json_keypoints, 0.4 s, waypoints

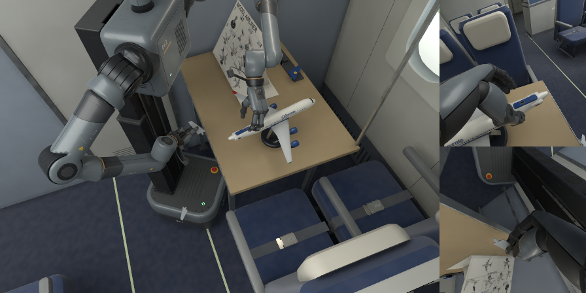R 166 -64 932, 46 88 -13, -58 19 -79, 0, tips 17 39 124, 24 54 124, 6 53 125, -14 43 56. L 390 -55 1044, -25 -23 -94, -68 73 0, 52, tips 17 -13 123, 27 -81 124, 6 -81 125, -13 -40 66. Base. Camera 530 -736 1939, -20 51 -84, 96 27 -6
{"right": {"points": [110.9, -169.3, 948.3, 171.9, -65.8, 940.4, 160.3, -62.0, 924.5], "thumb": [16.8, 39.2, 123.7], "index": [24.1, 54.0, 124.1], "middle": [5.6, 53.2, 125.4], "ring": [-13.5, 42.7, 56.4]}, "left": {"points": [419.8, -27.4, 1157.1, 365.3, -29.3, 1044.4, 414.2, -81.6, 1044.3], "thumb": [16.9, -12.6, 123.5], "index": [26.6, -80.6, 124.4], "middle": [5.6, -80.8, 124.7], "ring": [-13.1, -40.3, 66.4]}, "base": [0.0, 0.0, 0.000]}

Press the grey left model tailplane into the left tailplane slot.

{"right": {"points": [196.6, -134.8, 972.3, 244.3, -24.5, 979.8, 239.5, -22.9, 960.5], "thumb": [18.8, 57.8, 116.7], "index": [23.1, 43.0, 119.0], "middle": [5.6, 45.5, 121.7], "ring": [-13.7, 42.6, 56.5]}, "left": {"points": [420.1, -27.6, 1157.3, 365.3, -29.4, 1044.7, 414.5, -81.8, 1044.6], "thumb": [17.0, -12.5, 123.5], "index": [26.8, -79.9, 125.0], "middle": [5.6, -81.5, 124.4], "ring": [-13.1, -40.2, 65.7]}}
